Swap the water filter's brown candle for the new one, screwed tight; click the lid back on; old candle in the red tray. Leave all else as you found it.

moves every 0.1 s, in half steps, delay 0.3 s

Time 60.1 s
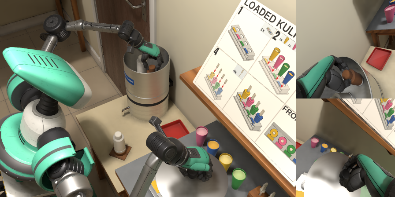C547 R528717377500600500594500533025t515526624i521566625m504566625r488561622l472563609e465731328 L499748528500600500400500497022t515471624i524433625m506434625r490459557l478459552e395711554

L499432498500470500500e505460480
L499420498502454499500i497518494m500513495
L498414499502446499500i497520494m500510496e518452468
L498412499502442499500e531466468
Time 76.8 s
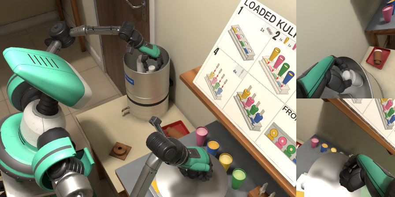C547 R528717377500600500594500533025t515526624i521566625m504566625r488561622l472563609e465731329 L500749528500600500400500500023t516474624i524436626m507436625r490457555l478459551e397722557

L502500499500514500500t503472490i498513496m498513495
L502500499500530500500t502476492i498511496m498511495
L501500498500552500500t502479494i498509497m499509496
L501500498500572500500t501482495i499508498m500507497
L501500498500582500500t500483495m501506498
L499500498498582499500e536512488
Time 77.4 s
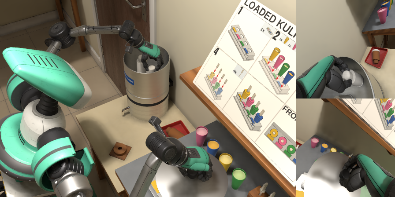C547 R528717377500600500594500533025t515526624i521566625m504566625r488561622l472563609e465731329 L500749528500600500400500510023t517474624i524436626m505436625r490457555l478459551e398723557

L499500498498580499500t500480494i498509497m500507497
L499500498500580500500t500476493i498511497m500509497
L499500498500582500500t500474491i498512496m499510495
L501500498500580500500t500472491i498513496m500511496
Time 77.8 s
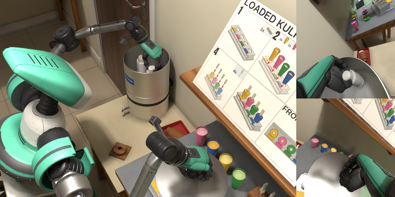C547 R528717377500600500594500533025t515526624i521566625m504566625r488561622l472563609e465731329 L500749528500600500418500558023t517475624i525436626m506436625r490457555l478459551e403726556

L501500498500554500500t500473491
hold
L499500498500504500500t500474491i498512496
Lt500476492i498511496m499509496
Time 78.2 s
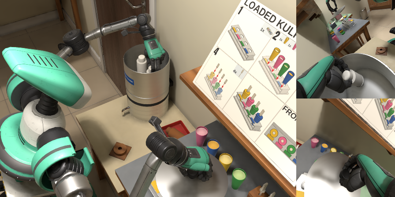C547 R528717377500600500594500533025t515526624i521566625m504566625r488561622l472563609e465731328 L500750528500600500461500592023t517474624i524436626m506437625r490457555l478459551e415728549

Lt499477493i498510497
L500500500500496500500t500488497i499505498m500504498
L499500502500490500500t501500500i500500501m501500500
L499500502500476500500t500501500i500499500m501499500
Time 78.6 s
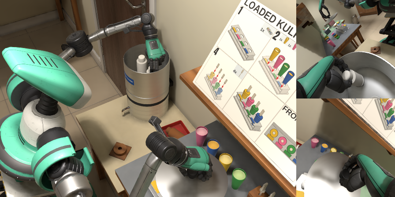C547 R528717377500600500594500533025t515526624i521566625m504566625r488561622l472563609e465731328 L500750528500600499471501596023t517474624i525436626m506437625r490457555l478459551e418727547

L499500502501456502500t500501500i500499500m500499500e460498526
L501502502501432502500t500502500i500498500m500498500
L500500500500408500500t501502500i500497500m500498500
L499500498502392499500t501503500i500497500m500497500e424484532
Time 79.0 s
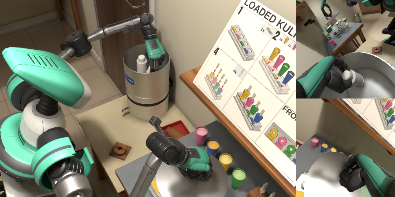C547 R528717377500600500595500533025t515526624i521566625m504566625r488561622l472563609e465731328 L500750528500600499464500593026t516476624i525435626m506435626r490457555l478459551e416728549

L497498497502386499500
L498498499500386500500t499500500i500498500m500496500r500501502l500501501
L500500500499386498500t499498500i499499500m500498500r500502504l500501504e483464499
L500498500502386499500r500501503l501503504
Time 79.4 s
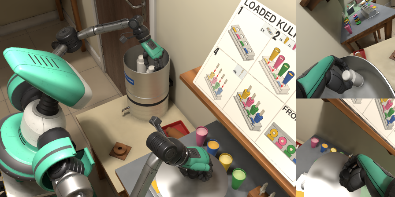C547 R528717377500600500594500533025t515526624i521566625m504566625r488561622l472563609e465731329 L500750528499600500418499557031t517478624i525432626m507433626r490457555l478459551e403726556

L500498500502386499500t499498500r500502506l501501505
L500498500502386501500e551460469
L501496502502386501500m500501500r500501505l500499503
L498496501502386501500r500500502l500500502e574460446
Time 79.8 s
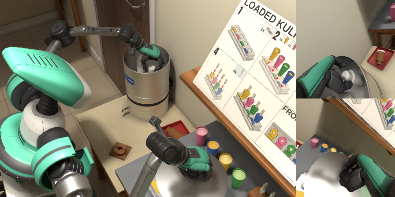C547 R528717377500600500594500533025t515526624i521566625m504566625r488561622l472563609e465731328 L500750528500600499402500482033t516478624i524430626m507430626r490458559l478460554e398719556

L498498501502386501500r500500502
L498498501503386503500e578458424
L499496498501386504500l501500501e571438405
L498494499501390504500r500500501e560436398
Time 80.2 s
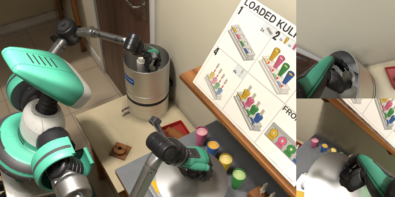C547 R528717377500600500594500533025t515526624i521566625m504566625r488561622l472563609e465731328 L500749528501600499443500418032t515477624i524430626m507430626r490460564l478460558e410712548

L498492499502400501500e555462407
L498494499502428501500e543492438
L498498499500464500500
hold
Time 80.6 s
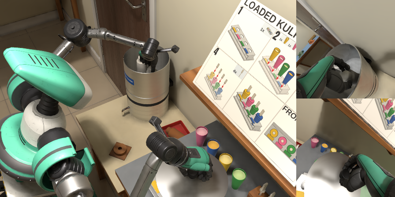C547 R528717377500600500594500533025t515526624i521566625m504566625r488561622l472563609e465731329 L500750528500600499509499400031t515477624i524430626m507430626r490460565l479461559e423702532

L499498502500500500500
hold
L500498500t500497500i500505500m500504500
L500498500500506500500t500495500i500507500m500506500
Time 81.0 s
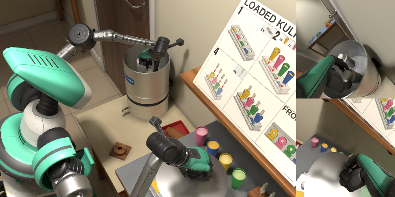C547 R528717377500600500594500533025t515526624i521566625m504566625r488561622l472563609e465731328 L500749528500600500549500413031t515477624i524430626m507430626r490460566l479461559e429701524

L500500500500512500500
L498500499500532500500t500499500i500503499m500502499
L499500498500554500500t501486496i499508497m499506497r500500499l500500499e466482528
L500500500500580500500t501475492i498513496m499511495r500500497l500500497
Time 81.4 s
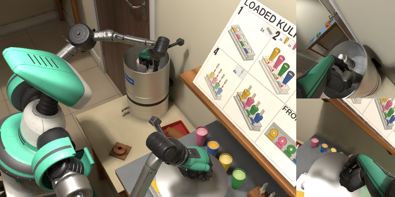C547 R528717377500600500594500533025t515526624i521566625m504566625r488561622l472563609e465731328 L500749528500600500548500412027t515475625i524433626m507433626r490460566l479461559e429701524

L498500501500600500500t501472490i498515495m499513494e428482560
L498500501498612501500t502471489i497516495m500514494r500500497
L498500501498614501500r500500497l501499498e414508572
L498500501498614499500t501472490l501499498
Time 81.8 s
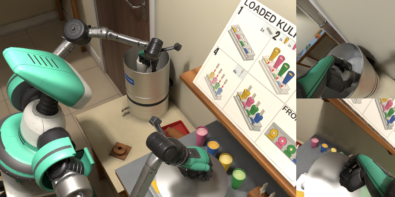C547 R528717377500600500594500533025t515526624i521566625m504566625r488561622l472563609e465731329 L500749528499600500515501401023t516473624i524435626m506434625r490460565l479461558e422698530

L498500501498614499500t501474490i498515495m500513495r500500497l500499498e421534564
L498500501498614499500t500476492i498514496m500512496r500500497l500500498
L498498499498614501500t500478493i498512496m500510496l500500498
L498498501498612501500t500480493m500510496r500499498l500499498e465552537
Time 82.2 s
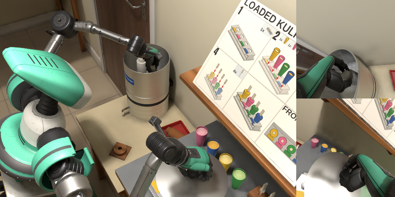C547 R528717377500600500594500533025t515526624i521566625m504566625r488561622l472563609e465731328 L500749528499600501440500420022t516472624i524435626m506435625r490460561l479460555e406699544

L498498501498610499500t500483495i499511497m500509497l500499498
L498498501498608499500t499484495i499510497m500508497r499499498
L498496501498608499500t500482495i498511497m500509497r499499499l500499499e530540504
L501496502498612501500
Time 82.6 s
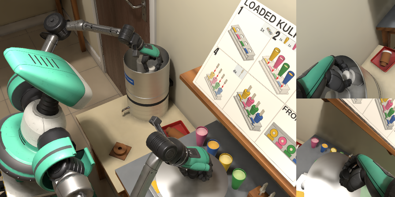C547 R528717377500600500594500533025t515526624i521566625m504566625r488561622l472563609e465731329 L499749528499600501401499487023t516472624i524435626m506434625r491460558l479459553e395709553

L501496502498614501500t500480494r500498499
L501496502498606501500
L500494500498592501500t499481494e584508458
L500494500498562501500
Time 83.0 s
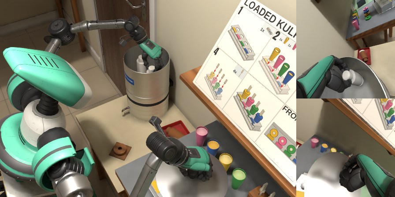C547 R528717377500600500594500533025t515526624i521566625m504566625r488561622l472563609e465731328 L499749528500600502419499558023t516473624i524435626m506434625r490458557l478458551e400717555

hold
L500494500500506500500
hold
Lt499482495i499511497
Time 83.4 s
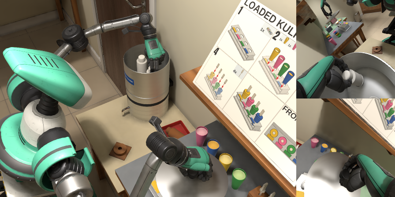C547 R528717377500600500594500533025t515526624i521566625m504566625r488561622l472563609e465731329 L499749528500600501465499594023t516473624i524435626m506434625r490457556l478458551e415721548

L500494500501496502500t499489497i499506498m500505498
L499494502501490502500t500498500i500501500m500501500
L497494505500478500500t500501500i499499500m500499500
L497496503500460500500t500501500i499498500m500499500
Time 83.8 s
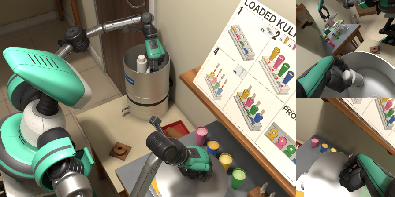C547 R528717377500600500594500533025t515526624i521566625m504566625r488561622l472563609e465731329 L499749528500600500472500596023t516473624i524435626m506434625r490457556l478458551e415721548

L499498502500436500500t500502500i499498500m500499500e446488530
L500500500501412502500t500503500i500498500m500498500
L499500498501394502500i500498500m500497500
L497500497500386500500m500498499e430464516
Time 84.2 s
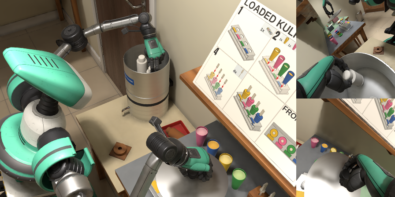C547 R528717377500600500594500533025t515526624i521566625m504566625r488561622l472563609e465731328 L499749528500600500458500591027t516474625i524432626m507432626r490457556l478458551e412721550

L497500497501384498500i500499499r500500503l500500502
L498498499501386498500t500499500r500501504l501502505
L499502498500386500500m500501500r500504505l501503505e498450480
L502502499500384500500t499499500r500502505l501502505
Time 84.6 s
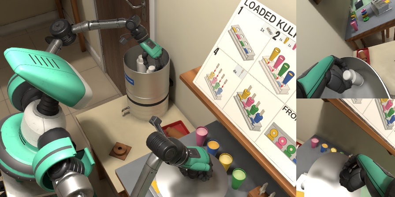C547 R528717377500600500594500533025t515526624i521566625m504566625r488561622l472563609e465731329 L500749528499600500410499544032t516477625i524430626m507429626r490457556l478458551e398716555

L501500502502384499500r500500504l500500503e543442454
L501498502504384501500i500501500r500499503l500500502
L499496502504384501500r500500502l500500502e573452436
L500498500502384501500
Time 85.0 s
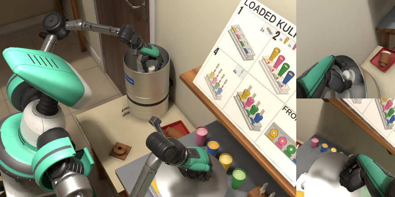C547 R528717377500600500595500533025t515526624i521566625m504566625r488561622l472563609e465731329 L499749528499600499405499468031t516476625i524430625m507430625r490460562l479461556e396706552

L500496500502384501500r500501501e585480426
L500500500502384501500r500500501
L500498500502390501500r500500501e579506428
L500498500502400501500
